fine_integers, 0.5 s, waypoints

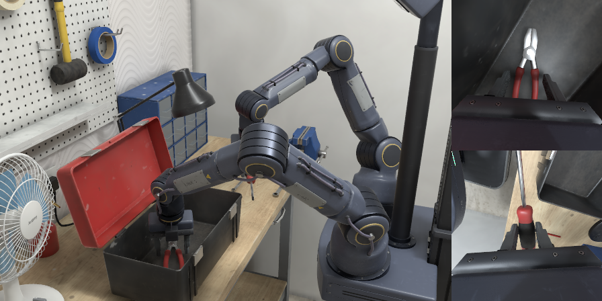R 396 30 175, 9 -23 -97, 92 38 -1, 32. L 528 275 30, 12 -21 -97, -87 -50 0, 63. Camera -38 1278 789, 35 -85 -38, -93 -38 -1
39648,2960,17481,16301,24397,-2097,3246,52831,27476,3023,25963,-15030,3156,6294

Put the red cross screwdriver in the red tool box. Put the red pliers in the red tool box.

46473,11535,17490,15195,24961,-1868,0,52573,28856,15845,25960,-15037,3150,6294
